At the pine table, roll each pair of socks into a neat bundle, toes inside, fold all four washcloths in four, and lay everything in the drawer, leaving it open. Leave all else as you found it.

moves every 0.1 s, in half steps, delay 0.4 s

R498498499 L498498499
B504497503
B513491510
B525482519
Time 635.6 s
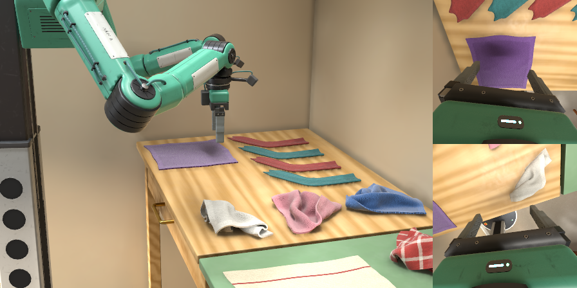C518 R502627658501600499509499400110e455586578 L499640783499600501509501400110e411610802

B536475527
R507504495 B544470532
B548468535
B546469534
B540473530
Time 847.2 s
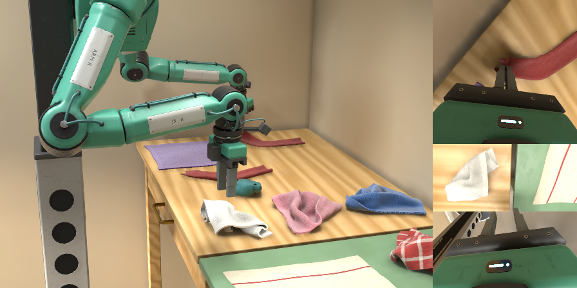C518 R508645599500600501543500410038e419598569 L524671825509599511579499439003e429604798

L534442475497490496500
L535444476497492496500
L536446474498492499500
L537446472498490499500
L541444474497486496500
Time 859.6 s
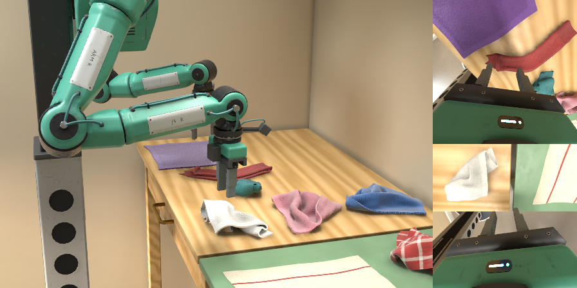C518 R508645599500600501543501410038e420599569 L491654735500600500591500458055e406616768

hold
hold
R515500535500488500503 L501500498494508503500
R530500571500476500504 L502502496487516507500
R536500585500472500500 L504502497483518507500
R535500584500472500500 L503500499483518507500
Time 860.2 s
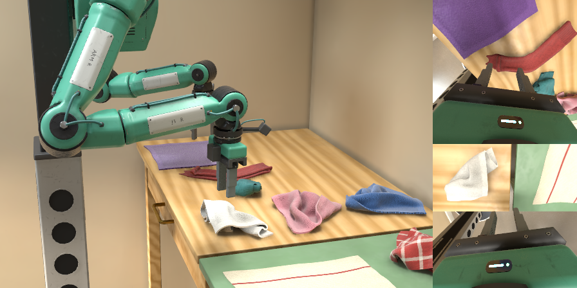C518 R508645599500600501543501410038e420599569 L491655735500600500591500458055e406616769

R533498583500472500500 L501498498484518505500
R529498581500472500503 L499496497484518505500
R528500580500470500500e565528535 L500494496482518504500
R529502581500470500500 L502494496483518502500
R528502583502472501500 L504492497483518502500
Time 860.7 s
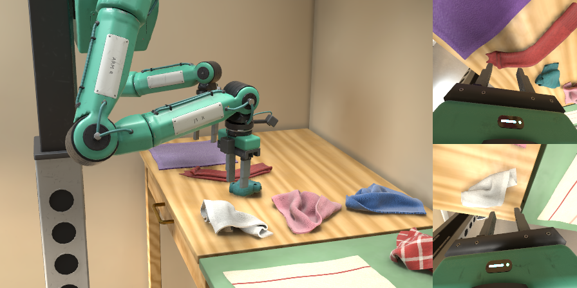C518 R517645620500600500563500423042e438606573 L492655734493599487583499445055e409616772

R527500582503472499500 L504492497481518501500
R525500581501472498500 L504490497482518500500
R524502578500472500504 L504490497482516500500
R522502577502472501500 L504488497480516499500
R521502579502472501504 L503488499481516497500
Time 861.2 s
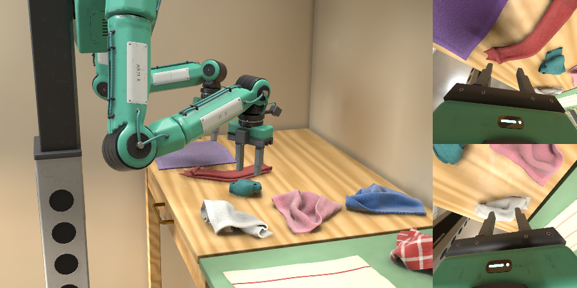C518 R525646642500600500582500443045e455613583 L493653733487595472573490432055e412615775

R519502580503472499500 L503488499482516495500
R520504578501472498500 L505488498482516495500e514490525
R518504577500472500500 L505486498482516495500e515490526
R517504579502470501500 L505486498482516495500
R515504578502470501500 L505488498481516492500
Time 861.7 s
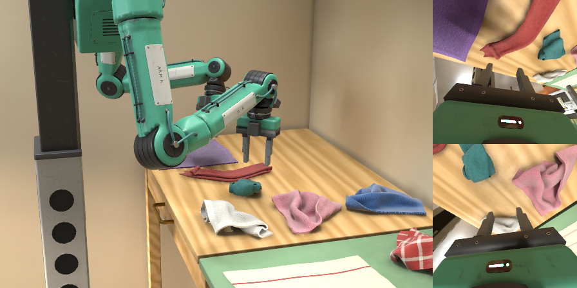C518 R531647664500600500594500466051e471615596 L494651733484590459561476425055e414614778

R514504576501472498504 L505486498482516491500
R512504575501472498500 L505486498482516491500
R512504576502472501500 L505486498482514491500
R512506579502472501500e533490565 L507486499483514489500
R511508583502472501500 L507488499484514487500
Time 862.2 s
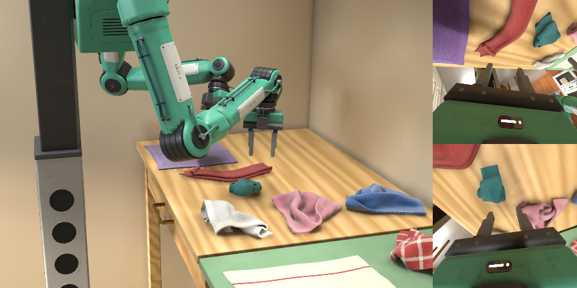C518 R536649686500600499600500493055e484615611 L497647733482583447548460422055e416612783

R508512588500472500500 L507488499484514487500
R507516594501470498500 L505488498482514486500
R506522596503470499500 L504488500483512484500
R505524593502472501500 L504488500485512485500
R504526586502472501500 L505488498486512484500
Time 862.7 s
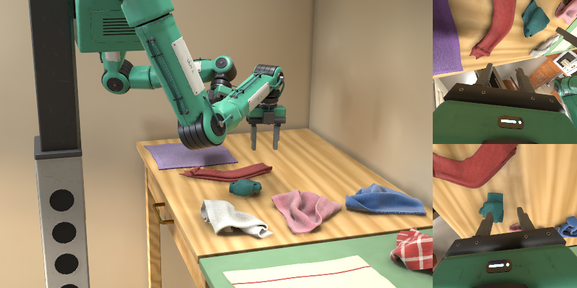C518 R539651708499600499598501519055e493611628 L499644733482575437532443424055e417612784

R503528576503472499500 L508490498486512484500
R502530560503472499500 L506490497486510484500
R501530541503472499500 L506490497487510482500
R500528521502480501500 L505492498488510480500
R499528506500488500500 L505490498488510480500
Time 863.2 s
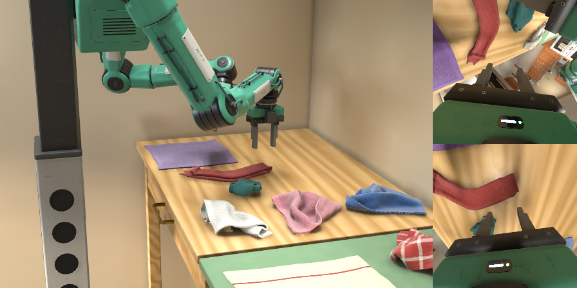C518 R540658733499600499589501545055e500605649 L501642733485568428514429430055e417611785

R498530499 L505490498490510481500
R497532496 L505492498491510479500
R497532496 L505494498489510478500
R497530496 L505494498491508479500
R496518498 L503496499495504488500
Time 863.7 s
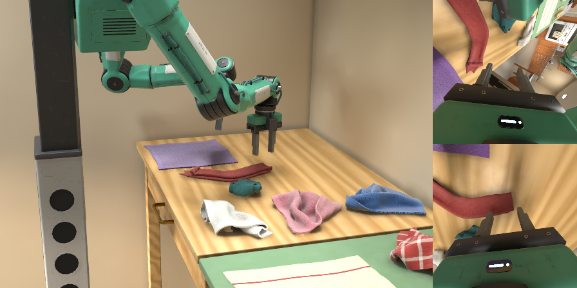C518 R540667739500600499581501559055e501602655 L503639733489562422494421439055e416611785

L499496497
R499498497
hold
hold
hold
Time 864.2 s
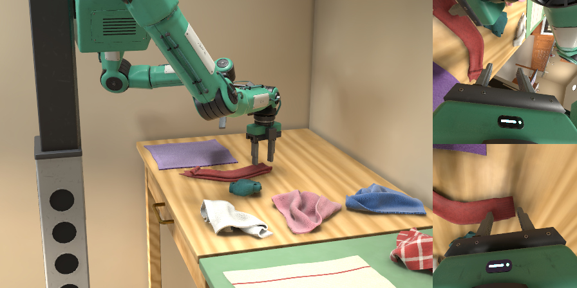C518 R540673739500600499581501559055e500602657 L504638733493558419480419445055e415611785

L499498497
R500496496 L498498495
hold
L498498495
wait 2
R496506498
R496514498503500499500
R496516498
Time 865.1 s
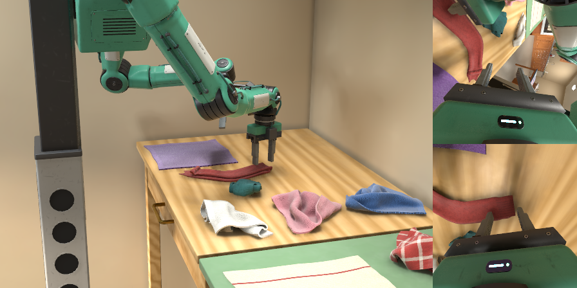C518 R540673739500600499581501559055e500602656 L504638733493558419480419445055e415611785

R497514496
R496514498
R496516498
hold
hold
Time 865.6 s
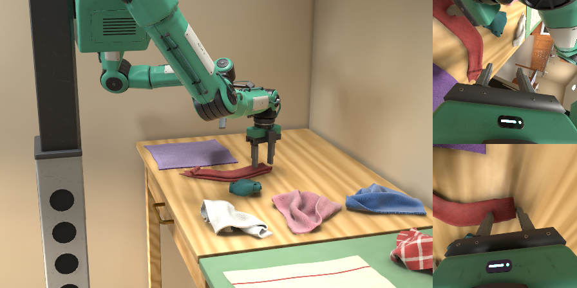C518 R540676739500600500581500559055e499602656 L504638733493558419480419445055e415611785

hold
R497500496
R497502496
R499502497
R498502499
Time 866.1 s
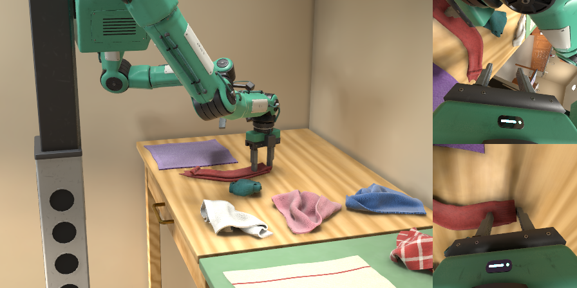C518 R540679739500600500581500559055e499602657 L504638733493558419480419445055e415611785

R498504499500500500494
hold
hold
hold
hold
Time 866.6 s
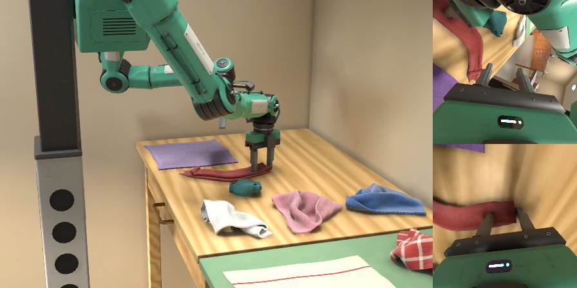C518 R539680739500600500581500559055e499602658 L504638733493558419480419445055e415611785

hold
R499502497503500499495
hold
R499502497501500498497
hold
hold
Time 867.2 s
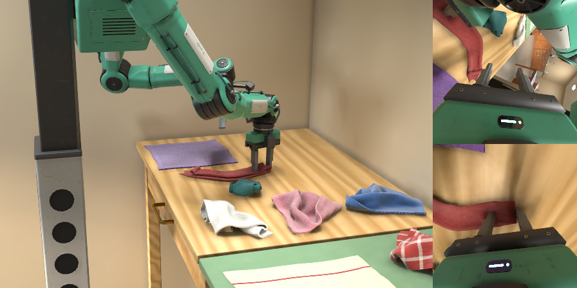C518 R539680739499600500581501559044e499602658 L504638733493558419480419445055e415611785

hold
R501502498501500498495
hold
hold
hold
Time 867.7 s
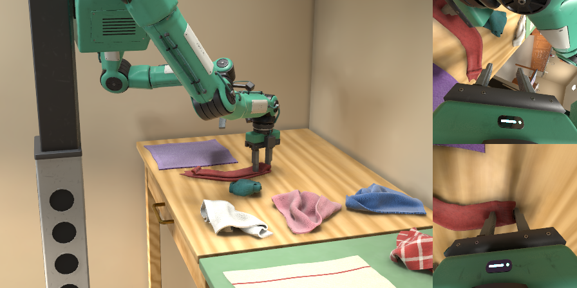C518 R539680739500600500581500559041e499602658 L504638733493558419480419445055e415611785

R499502497500500500495
hold
R499502497501500498497
hold
hold
hold
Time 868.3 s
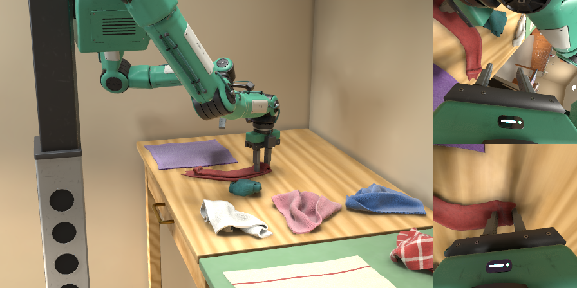C518 R539680739499600500581501559032e499602658 L504638733493558419480419445055e415611785

R499502497500500500495
hold
R501504498
hold
R499502497503500499495
hold
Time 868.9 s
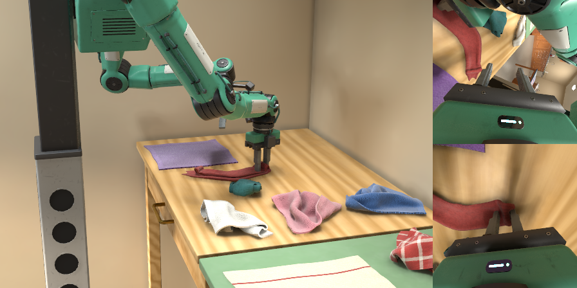C518 R539680739500600500581501559024e499602658 L504638733493558419480419445055e415611785

R499502497501500498497
hold
R499502497500500500495
hold
R499504497
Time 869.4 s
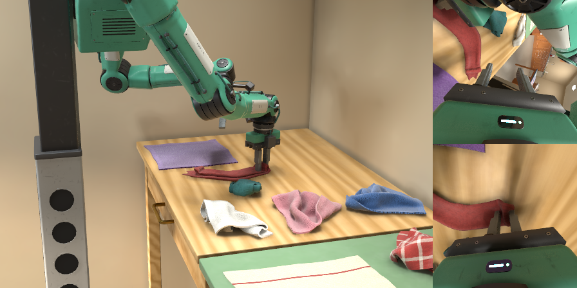C518 R539680739500600501580500559017e499602657 L504638733493558419480419445055e415611785

hold
R499502497501502498496
hold
R499502497500500500497
R499504497
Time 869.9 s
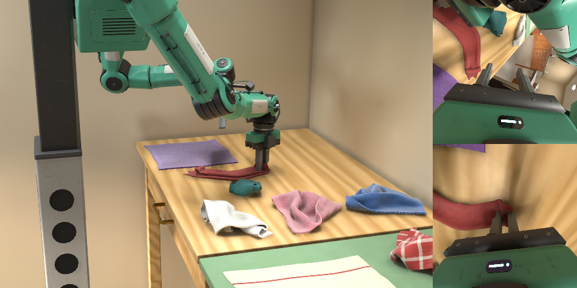C518 R539680739499600500580500559013e499602658 L504638733493558419480419445055e415611785

hold
R499502497
hold
hold
hold
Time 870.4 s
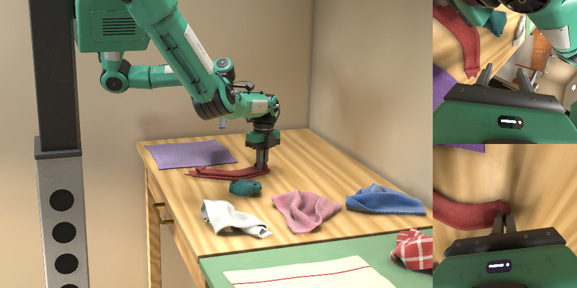C518 R539679739500600500581500559006e499602658 L504638733493558419480419445055e415611785

hold
R499480497 L503494499496506486500
R500460500501500498500 L507492499490510472500
R502448501501500498497 L507492499490510468500
R500446500 L506490497491510466500
R502446501500500500504 L508490498491510466500
R502446501 L507492499493510467500e495506488
R504446500 L507492499495508466500
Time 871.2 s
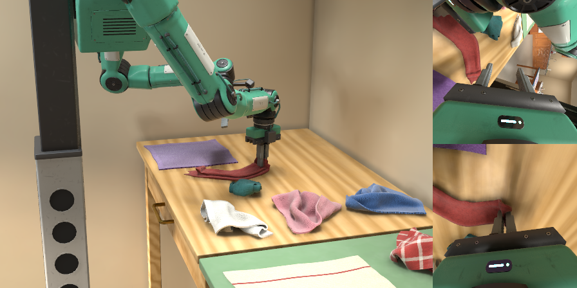C518 R540674739500600500581500559006e499602656 L505638733496555416467420449055e415611785

R504448500 L508490498496508464500
R504448500499496497500 L507490499496508464500
R504448500498492495500 L507490499498508465500
R506448501497490494500 L505490498500506466500
R508448502497490494500 L505488498500506466500
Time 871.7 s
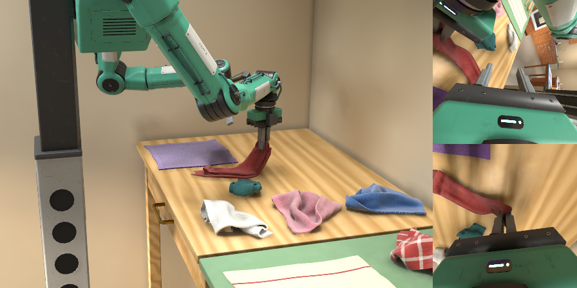C518 R541660740500600500581499559006e501602654 L508636733505549413439433458055e412612783

R508448502497488494500 L507488499501506464500
R511450501497488494500 L507488499504506463500
R512450502498488495500 L508488498505506464500
R512448502498488495500 L508488498504506466500
R512448502497490494500 L507488499504506466500
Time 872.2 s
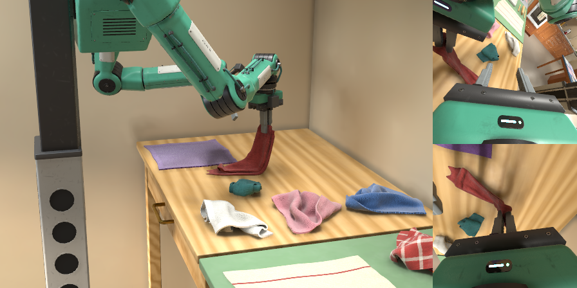C518 R542646740505600498576497565006e505599654 L510633733514545412418456464055e409612782

R511450501497490494500 L507488499507506465500
R512448502497488494500 L507488499510506464500
R512448502497488494500 L509486500510506464500e496502491
R512448502497488494500 L509486500511506467500e498502492
R511450501497488494500 L509488500512506468500e498502495
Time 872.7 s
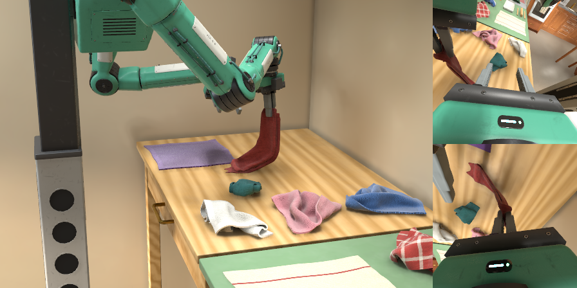C518 R546632742512599496568495573006e512594656 L513630734524543413405490469055e406612780

R511448501497488494500 L508490502513506466500
R511448501497488494500 L509490500515506467500
R511448501497488494500 L509490500517506468500
R510448498496488495500 L511492501517506468500
R510448498494488494500e528464506 L510492503518506471500
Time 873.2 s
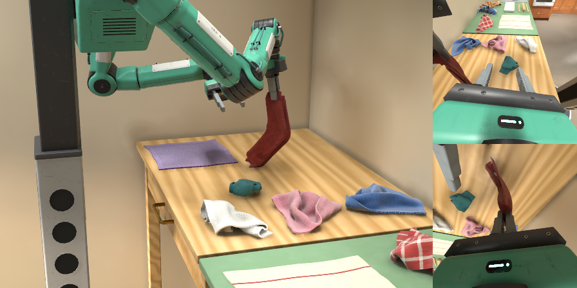C518 R549620742518598495560494580006e516589657 L515627735532543416405520475055e405612779

R510446498495486493500e540454501 L510494503519506472500
R510448498495486493500e544446498 L512496502520506470500
R509448496494486494500e541444499 L512496502520506470500
R509446496494488494500e539442498 L511496501521506473500
R508448498494488494500e538440500 L510498503523506474500
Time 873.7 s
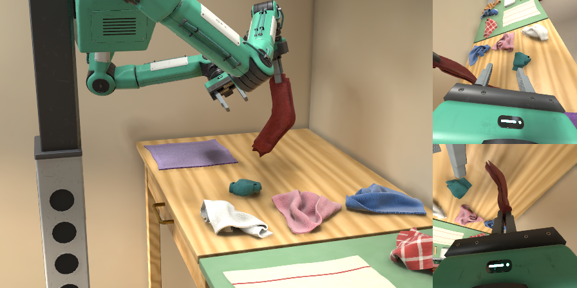C518 R552606743524597493550494587006e522582659 L518625736540546420414550486055e403612780

R508448498494486494500e537438499 L513498505525506475500
R508446498494486494500e532436499 L513500505525508475500
R509446496494486494500e530436498 L513500505525508475500
R509450496494488494500e526438498 L510502503524508476500
R505468496497492496500e516462499 L506500501515504485500
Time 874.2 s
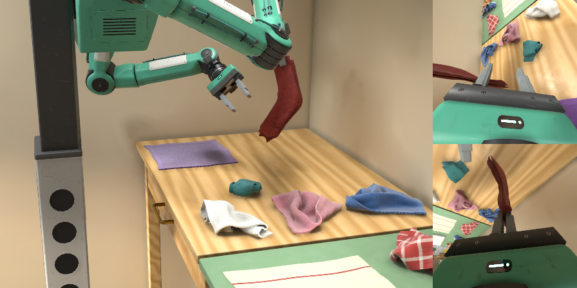C518 R555591743532594490537497593006e535564658 L522625737548551429432573506055e403612781

Re504488500
hold
hold
hold
hold
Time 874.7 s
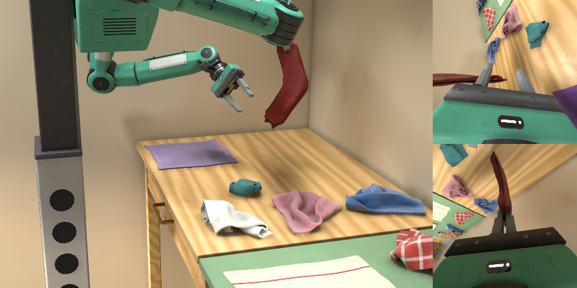C518 R557582743536593490529499596006e541552658 L525626739553554434445581521055e404611783

hold
hold
hold
hold
hold
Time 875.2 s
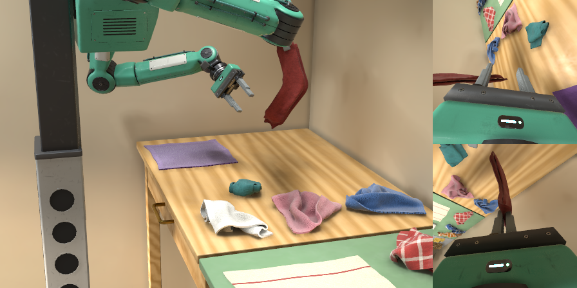C518 R557582743536593490529499596006e541552658 L525626739553554434445581521055e404611783

hold
hold
hold
hold
hold
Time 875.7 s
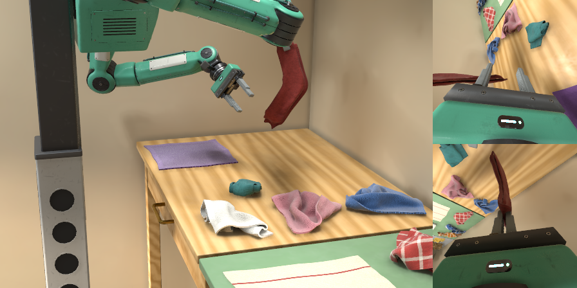C518 R557582743536593490529499596006e541552658 L525626739553554434445581521055e404611783

hold
hold
hold
hold
L504502500516504488500
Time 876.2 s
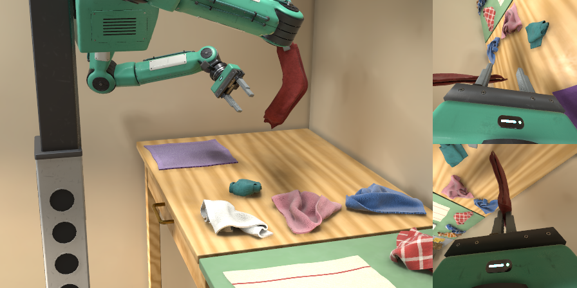C518 R557582743536593490529499596006e541552658 L525626739553554434445581521055e404611783

L512504504531508476503
L515506506537510472500
L515506506537510472500e507500504
L514506503536510474500
L514504503538510475500
L515504506538510475500
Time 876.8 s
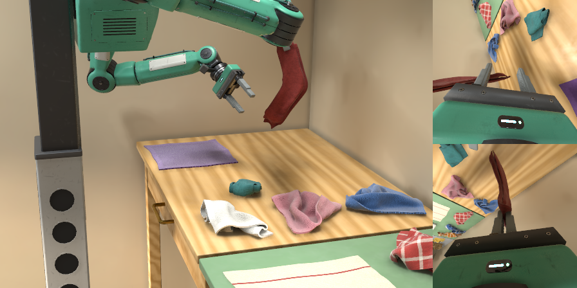C518 R557582743536593490529499596006e541552658 L527627740556557440455582535058e404610784

L514504508538512475503
L512504507539512478500e509498505
L512504507539512478500e508500502
L512502502539514478500e509498505
L512502504540514480500e512496511
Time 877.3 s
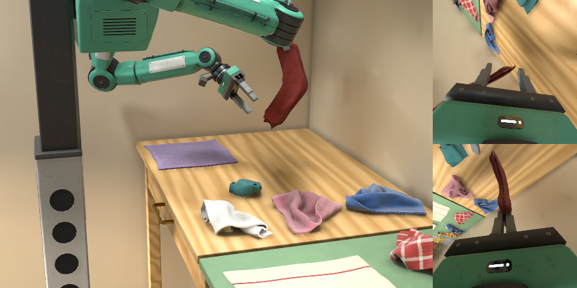C518 R557582743536593490529499596006e541552658 L531629742566561456481570569060e405609787

L511500501540514480500e518486530
L511498501540514480503e521482541
L509496500540514480500e524478544
L507498499539516482500e525480538
L508496498539516482500e527478539
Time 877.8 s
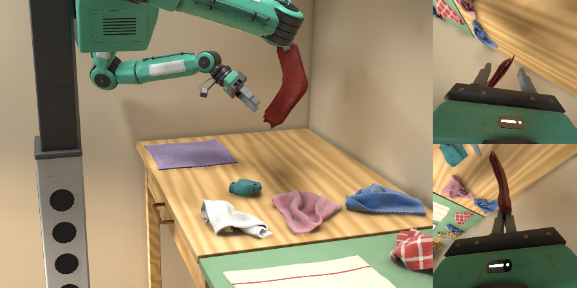C518 R557582743536593490529499596006e541552658 L535630744573562470503541591061e407608790

L509496496536516483500
L517506493524510490500e533488522
L525518491e543492514
L532522490
L531522489
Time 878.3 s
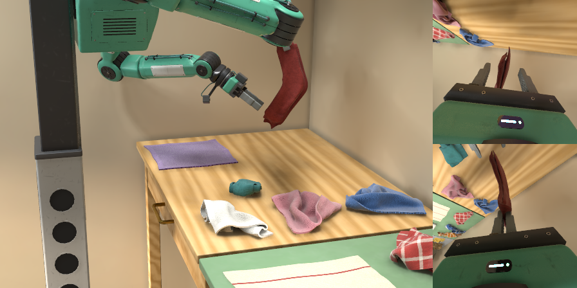C518 R557582743536593490529499596006e541552658 L538629744579558481519507598064e412604798

L528520490
L525518491
L521514491
L516510495
L506504497
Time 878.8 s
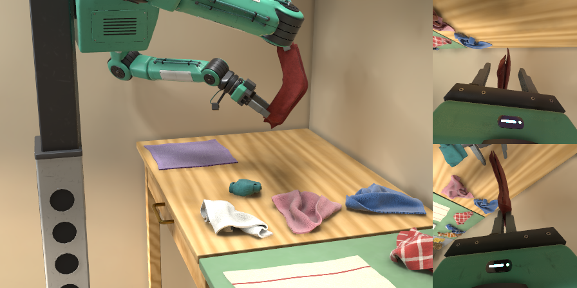C518 R557582743536593490529499596006e541552658 L546635742580557482522500598064e422603799

L502500496
hold
hold
L499496497500500500492
L500494496
